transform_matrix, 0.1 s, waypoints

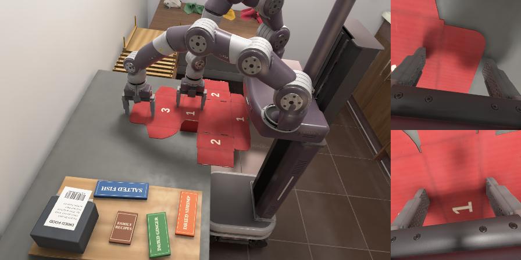R 356 -39 895, 0 0 -100, -100 0 0, 94. L 556 47 902, -5 1 -100, 100 0 -5, 94. Base. Camera 376 850 1636, -5 -71 -71, -99 -5 11
right matrix: -0.002 -1.000 0.000 0.356 -1.000 0.002 -0.002 -0.039 0.002 0.000 -1.000 0.895; gripper: 0.094
left matrix: 0.003 0.999 -0.049 0.556 1.000 -0.002 0.007 0.047 0.007 -0.049 -0.999 0.902; gripper: 0.094
base: 0.000 0.000 0.000

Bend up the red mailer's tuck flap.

right matrix: -0.002 -1.000 -0.001 0.356 -1.000 0.002 -0.007 -0.040 0.007 0.001 -1.000 0.886
left matrix: 0.002 0.999 -0.049 0.556 1.000 -0.002 0.007 0.047 0.007 -0.049 -0.999 0.897
base: 0.000 -0.001 0.000
